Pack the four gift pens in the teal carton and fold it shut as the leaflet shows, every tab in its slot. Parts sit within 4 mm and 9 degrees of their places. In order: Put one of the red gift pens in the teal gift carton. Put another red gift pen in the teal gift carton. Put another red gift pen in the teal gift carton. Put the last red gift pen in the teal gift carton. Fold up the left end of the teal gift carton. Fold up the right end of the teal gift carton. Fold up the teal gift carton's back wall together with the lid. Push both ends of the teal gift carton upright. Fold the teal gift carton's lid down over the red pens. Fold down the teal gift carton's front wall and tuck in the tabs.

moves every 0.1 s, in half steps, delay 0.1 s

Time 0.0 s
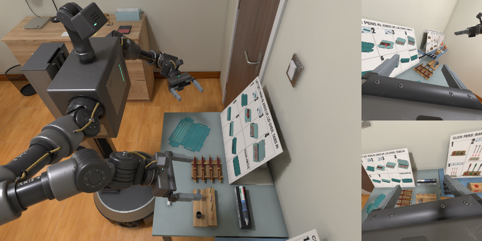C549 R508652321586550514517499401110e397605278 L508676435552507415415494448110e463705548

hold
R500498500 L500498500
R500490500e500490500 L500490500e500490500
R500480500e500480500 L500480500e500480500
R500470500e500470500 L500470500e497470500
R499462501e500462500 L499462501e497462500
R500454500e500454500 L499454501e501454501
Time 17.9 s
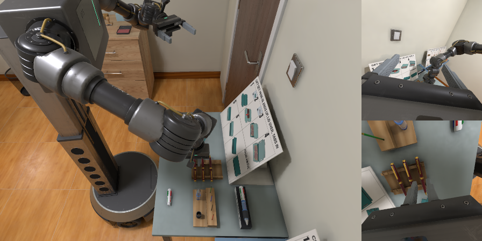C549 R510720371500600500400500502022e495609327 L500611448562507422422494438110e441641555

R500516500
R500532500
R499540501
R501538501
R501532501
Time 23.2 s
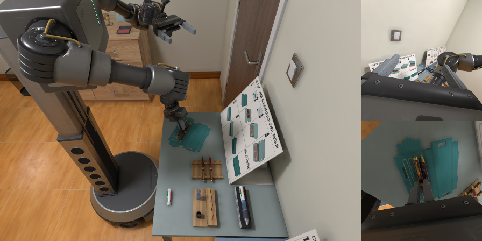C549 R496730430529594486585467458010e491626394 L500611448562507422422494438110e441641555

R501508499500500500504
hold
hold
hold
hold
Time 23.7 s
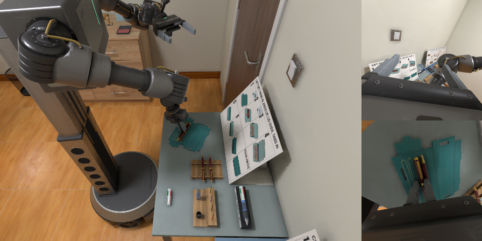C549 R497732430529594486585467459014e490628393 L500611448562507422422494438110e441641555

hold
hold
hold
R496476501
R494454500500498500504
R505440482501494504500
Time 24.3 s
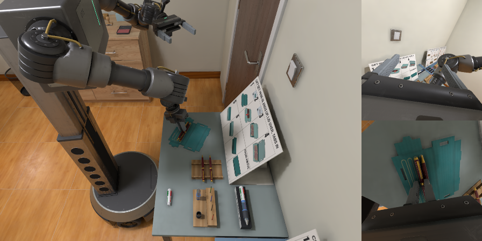C549 R496731430529594486585467458014e491627393 L500611448562507422422494438110e441641555

R519446454503490509500
R540462423504486513500
R552484404505480514500
R559494394505478517500
R558496395505478517504
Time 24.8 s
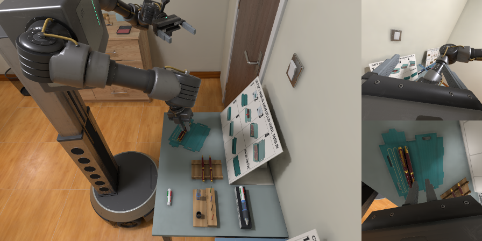C549 R503720417524597491591474467018e500617375 L500611449562507422422494438110e441641555

R557494398504480516500
R557496398504480516500
R559494397504478516500
R558496395504478516500
R556496399504478516500
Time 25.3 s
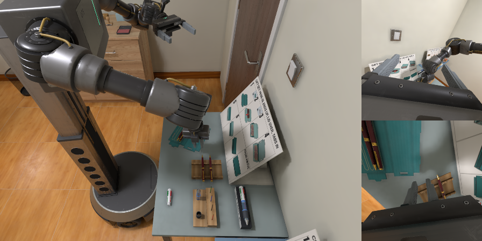C549 R517719391511599497598488483022e502608348 L500611448562507422422494438110e441641555

R550496408503482514500e488488447
R538502430501486510500e489500466
R522510457501492507500
R510510482
R506504492499498501500
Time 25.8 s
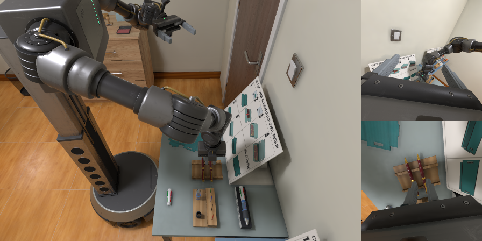C549 R527719372501600501600499497022e500605337 L500611448562507422422494438110e441641555

hold
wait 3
R500500500
hold
hold
R500516500
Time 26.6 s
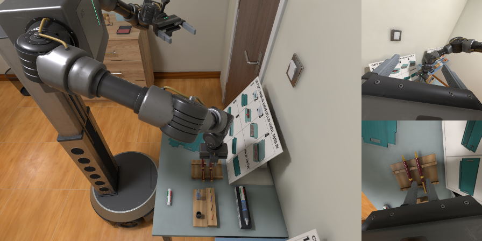C549 R528720371500600500600500498022e500605338 L500611448562507422422494438110e441641555

R500530500
R500540500
R500538500
R500532500
R497524500
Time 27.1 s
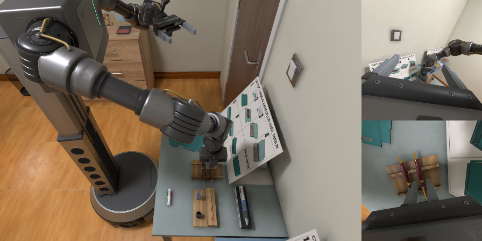C549 R528727371500600500600500498022e499611341 L500611448562507422422494438110e441641555

R499512499
hold
hold
R500500500500500500486
hold
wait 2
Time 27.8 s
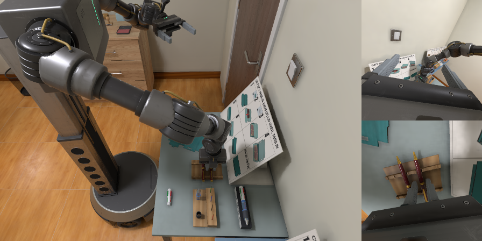C549 R528730371500600500600500498022e499613342 L500611448562507422422494438110e441641555

hold
hold
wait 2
R500478500
R500456503
R491436517500504497500
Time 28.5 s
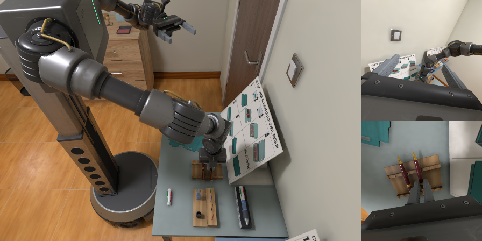C549 R528727371500600500600500498010e499612342 L500611448562507422422494438110e441641555

R477434536500508494500
R459456561499512490500
R447486581497516489500
R441506592499518487500
R443508593497520486500
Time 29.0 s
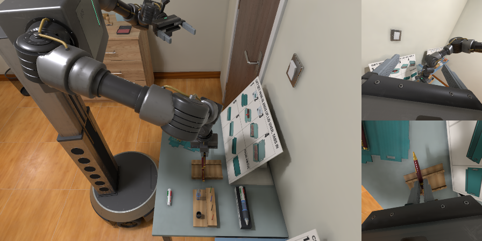C549 R520717384508600499599492489010e501606340 L500611448562507422422494438110e441641555

R441508592497520486500
R440508593497518486500
R437508591497518486500
R440506591495520486500
R440506591495520486500
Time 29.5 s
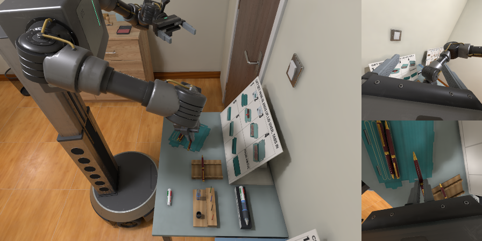C549 R505719406519598494594480473010e501615358 L500611448562507422422494438110e441641555

R440508591495518486500
R443508585496518487500
R447508578496518487500e465522619
R465516553497512491500e472506596
R481522529497506494500e480504558
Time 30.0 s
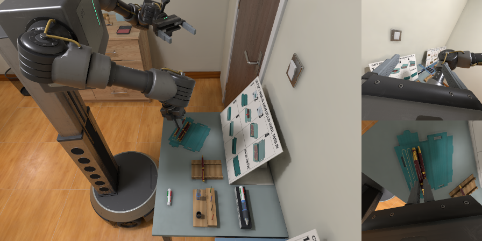C549 R492721427528595487586469460010e495624386 L500611448562507422422494438110e441641555

R493520510
hold
R500504500
hold
R500500500
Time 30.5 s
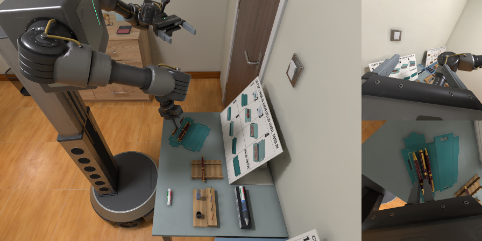C549 R490725429530594486585467459010e492625394 L500611448562507422422494438110e441641555

hold
hold
hold
R507518496497500503500
R510534493493500504500
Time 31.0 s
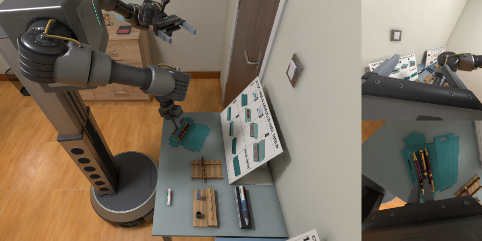C549 R490725429529594486585467459010e492625394 L500611448562507422422494438110e441641555

R510536493
R507526496
R506514497
R501508499500500500504
hold
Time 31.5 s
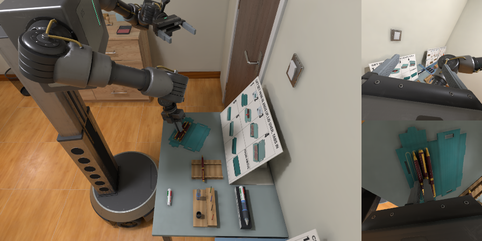C549 R493731428528594483586467460010e490628395 L500611448562507422422494438110e441641555

hold
hold
hold
hold
R496478501
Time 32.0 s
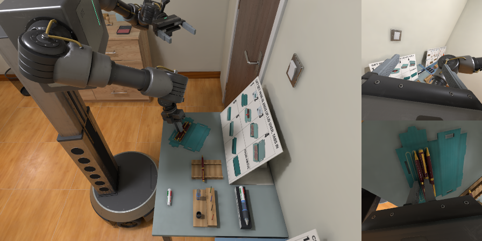C549 R492732428528594483586467460014e489628395 L500611448562507422422494438110e441641555

R493456501500500500504
R503440483503496503500
R517444457504490507500
R536462427505486511500
R545484408505482514500
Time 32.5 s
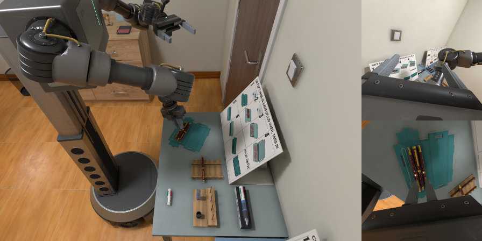C549 R494721424526595486588470463018e495622389 L500611449562507422422494438110e441641555

R550494396507480516500
R550496396507478516503
R550494396507478516500
R549494398507478516500
R549494398505478517500
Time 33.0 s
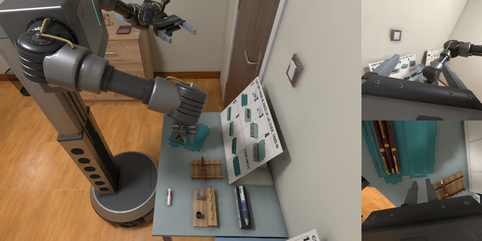C549 R506719399515599494596484478021e502612358 L500611448562507422422494438110e441641555

R549496398505478517500
R549496401504480516500
R543496409504482513500e486482436
R533502433504486510500e487498457
R519508459501492507500e489506477
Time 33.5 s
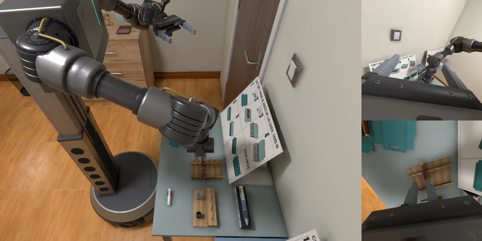C549 R517718375503600499600497495021e500605336 L500611448562507422422494438110e441641555

R509510480500496503500e496506493
R503506492
hold
hold
R500500500
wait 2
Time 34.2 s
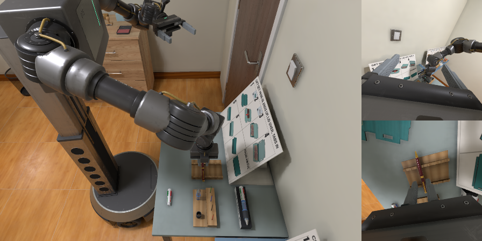C549 R519720371501600500600499498021e499606333 L500611448562507422422494438110e442641555

hold
R500514500
R500530500
R500540500
R501538499
R500532500
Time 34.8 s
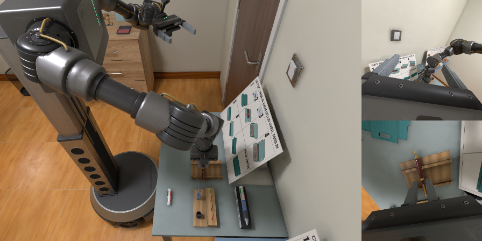C549 R519725371500600500600500498021e498609335 L500611448562507422422494438110e442641555

R500524500
R500514500
hold
hold
R500498500501500501487
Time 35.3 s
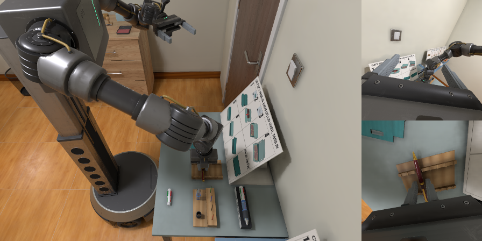C549 R519730371501600500600499498021e497613337 L500611448562507422422494438110e442641555

hold
R500500500500500500500
hold
hold
R500500500500500500497
hold
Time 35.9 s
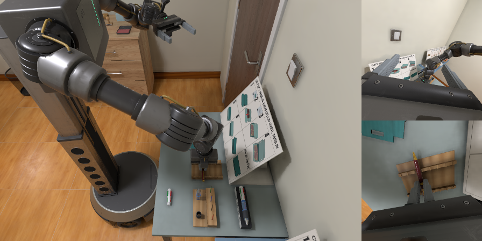C549 R519730371500600500600500498010e497613337 L500611448562507422422494438110e442641555

hold
R500476500
R499452501500502500500
R494432511501518501500
R485432525501538504500
R478452538501560507500
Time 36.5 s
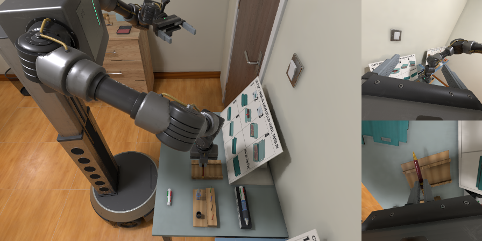C549 R519720372500600501599500490010e498608334 L500611448562507422422494438110e442641555

R473478548501574507500
R472496552504580507500
R473498553504582507500
R473498553504582507500
R473498553506580506500
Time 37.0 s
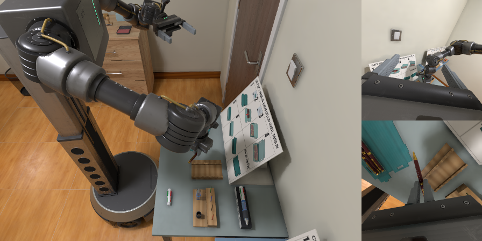C549 R512715384496600505574507433010e497609334 L500611448562507422422494438110e442641555

R472500552507580504500
R473500553508582503500e489528503
R476502553507582502500
R476502553507582502500
R476502553508582500500
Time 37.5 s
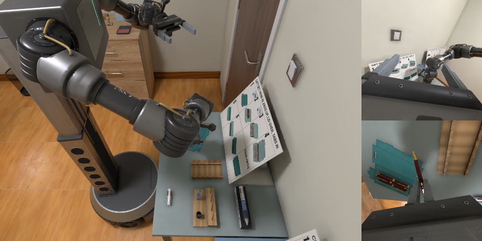C549 R506716397499599513513513402010e495617335 L500611448562507422422494438110e441641555

R478502552507582499500
R476504550507580499500
R476506550509580497500
R478506549507582496500
R478506549506582494500
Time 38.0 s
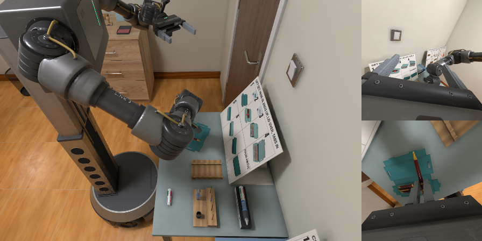C549 R501717410511598516448519417010e491627339 L500611448562507422422494438110e441641555

R478506549506582494500e489540561
R478508549504582493500
R478508549504582493500
R476508548502582493500e492526602
R475510546502582493500e509496622
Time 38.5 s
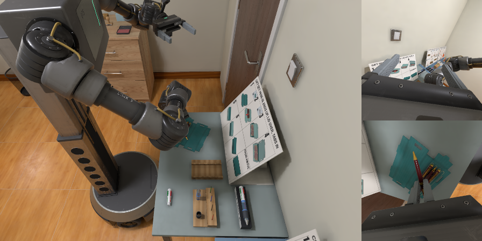C549 R495718422525597507408526471010e487638354 L500611448562507422422494438110e442641555

R476510545500580492500e515476635
R476510542499578493500e507474635
R478510538499574493500e497474627
R484516527499554496500e492480593
R490522515499532499500e492488558
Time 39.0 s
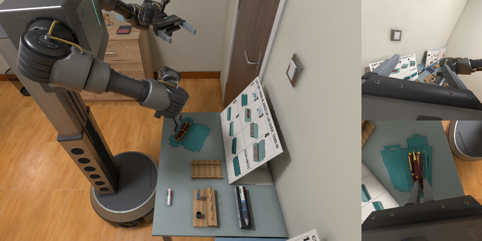C549 R489721432530595489411532532010e489634384 L500611449562507422422494438110e441641555

R496520504500514500500e497492528
R499512501500506500500e500492517
Re503494509
hold
hold
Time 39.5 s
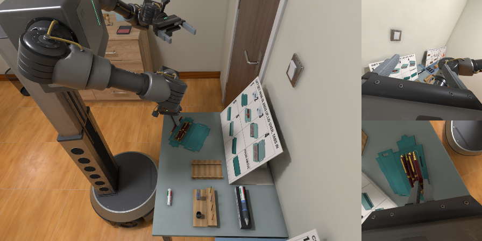C549 R489725433529595486415532541010e488632393 L500611448562507422422494438110e441641555

hold
hold
R506518497504500499500
R511536495507500496500
R511538495
